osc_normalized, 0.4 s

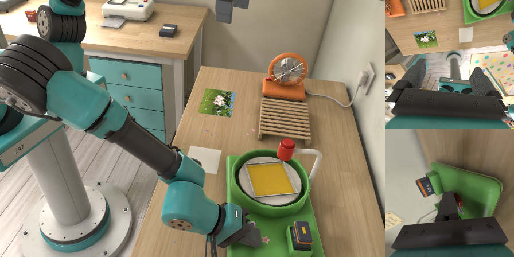R 879 -104 52, 77 37 -52, -47 -22 -85, 0. L 649 215 420, 0 0 -100, 0 -100 0, 94. Camera 933 -501 706, -36 66 -66, 87 49 1

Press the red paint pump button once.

[-0.001, -0.003, 0.158, 0.000, 0.000, 0.000, 1.00, 0.000, 0.000, 0.000, 0.000, 0.000, 0.000, -1.00]
